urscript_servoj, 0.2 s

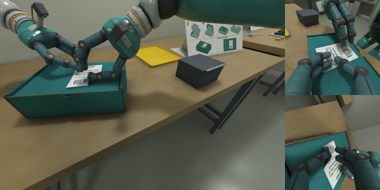R joints 72 27 -60 78 111 -57 -40, 439 134 108, -25 77 -58, 18 63 76, 14, tips 0 -17 146, 12 14 147, -12 14 146. L joints 65 56 -57 63 136 -85 -4, 493 193 102, -27 -79 -54, -96 27 8, 5, tips 0 12 145, 12 -11 147, -12 -8 145. Torso joints 474. Base. Head 0 40. Camera 192 0 235, 77 0 -64, 0 -100 0
servoj([1.2563, 0.4704, -1.0438, 1.3607, 1.9322, -1.0034, -0.6925]) # right
rq_move(227) # right
set_thumb([0.000, -0.017, 0.146]) # right
set_index([0.012, 0.014, 0.147]) # right
set_middle([-0.012, 0.014, 0.146]) # right
servoj([1.1264, 0.9742, -0.9972, 1.0938, 2.3672, -1.4759, -0.0611]) # left
rq_move(244) # left
set_thumb([0.000, 0.012, 0.145]) # left
set_index([0.012, -0.011, 0.147]) # left
set_middle([-0.012, -0.008, 0.145]) # left
set_torso([0.474])
set_base([0.000, 0.000, 0.0000])
set_head([0.0035, 0.6997])

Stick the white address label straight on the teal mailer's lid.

servoj([1.2619, 0.4784, -1.0428, 1.3792, 1.9303, -1.0033, -0.6792]) # right
rq_move(230) # right
set_thumb([0.000, -0.015, 0.145]) # right
servoj([1.1198, 0.9726, -1.0079, 1.0942, 2.3506, -1.4718, -0.0604]) # left
rq_move(238) # left
set_thumb([0.000, 0.013, 0.146]) # left
set_middle([-0.012, -0.016, 0.149]) # left
set_torso([0.473])
set_base([0.000, 0.000, 0.0004])
set_head([0.0009, 0.6997])
